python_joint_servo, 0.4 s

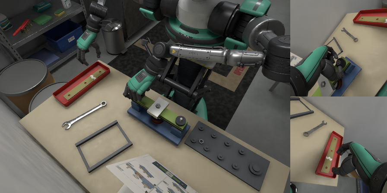R joints 116 103 -104 140 -118 71 -127, 402 -338 953, -1 1 -100, 98 -20 -1, 54, tips 15 12 125, 24 81 125, 7 81 125, -10 40 66, -22 39 60. L joints 122 31 -110 121 67 -60 76, 445 -21 954, -1 0 -100, -92 40 1, 16, tips 17 -25 107, 17 -69 108, 7 -44 74, -10 -40 66, -22 -39 60. Torso joints 223. Base. Camera 772 282 1542, -46 -38 -80, -60 80 -3
right.servo_j([2.031, 1.791, -1.824, 2.442, -2.064, 1.236, -2.217])
right.gripper.move(0.054)
right.move_thumb(0.015, 0.012, 0.125)
right.move_index(0.024, 0.081, 0.125)
right.move_middle(0.007, 0.081, 0.125)
right.move_ring(-0.010, 0.040, 0.066)
right.move_little(-0.022, 0.039, 0.060)
left.servo_j([2.121, 0.538, -1.912, 2.114, 1.167, -1.053, 1.335])
left.gripper.move(0.016)
left.move_thumb(0.017, -0.025, 0.107)
left.move_index(0.017, -0.069, 0.108)
left.move_middle(0.007, -0.044, 0.074)
left.move_ring(-0.010, -0.040, 0.066)
left.move_little(-0.022, -0.039, 0.060)
torso.move(0.223)
base.move(0.000, 0.000, 0.000)

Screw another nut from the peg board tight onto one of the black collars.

right.servo_j([2.027, 1.788, -1.828, 2.440, -2.069, 1.232, -2.214])
right.move_thumb(0.015, 0.013, 0.125)
right.move_index(0.023, 0.081, 0.125)
right.move_ring(-0.010, 0.040, 0.065)
right.move_little(-0.021, 0.039, 0.059)
left.servo_j([2.095, 0.217, -1.863, 1.915, 1.327, -1.624, 2.179])
left.move_little(-0.021, -0.039, 0.059)
torso.move(0.225)
